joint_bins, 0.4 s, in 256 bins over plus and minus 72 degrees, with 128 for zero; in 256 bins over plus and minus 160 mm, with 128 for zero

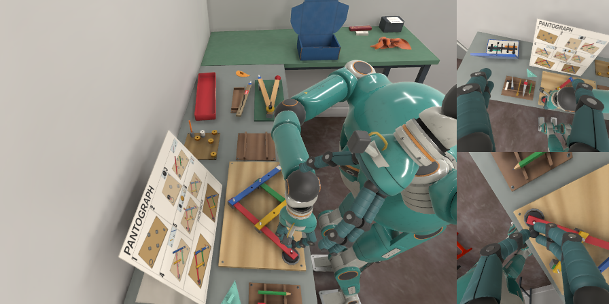R joints 122 -6 -67 60 88 -95 119, 362 256 94, -2 0 -100, 88 -47 -2, 6, tips 0 -13 145, 12 10 147, -12 12 146. L joints 89 132 -19 116 -59 82 -56, 378 376 435, 68 -2 -73, 3 -100 6, 126, tips 0 75 145, 12 -74 147, -12 -74 147. Torso joints 408. Base. Camera 505 652 809, 3 -73 -68, -100 2 -6

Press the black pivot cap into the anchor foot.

124 126 125 128 124 131 128 0 128 128 128 128 128 128 128 128 128 128 128 128 128 128 128 128 255 128 128 128 128 128 128 128 128 128 128 128 128 128
